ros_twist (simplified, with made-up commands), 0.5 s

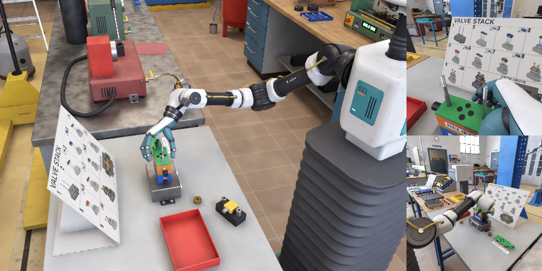R 548 -379 947, 17 59 -79, 98 -15 9, 67, tips 15 6 124, 21 87 125, 4 88 126, -13 88 121, -27 90 109. Base. Camera 906 539 1725, -41 -71 -58, -88 48 2

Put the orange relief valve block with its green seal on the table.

twist: {linear: {x: 0.000, y: 0.001, z: -0.003}, angular: {x: 0.00, y: 0.00, z: 0.00}}
gripper: {position: 0.056}
thumb: {thumb_x: 0.000, thumb_y: 0.011, thumb_z: 0.000}
index: {index_x: 0.000, index_y: -0.012, index_z: 0.000}
middle: {middle_x: 0.000, middle_y: -0.010, middle_z: 0.000}
ring: {ring_x: 0.000, ring_y: -0.010, ring_z: 0.000}
little: {little_x: 0.000, little_y: -0.010, little_z: 0.000}
cmd_vel: {linear: {x: 0.000, y: 0.000}, angular: {z: 0.000}}
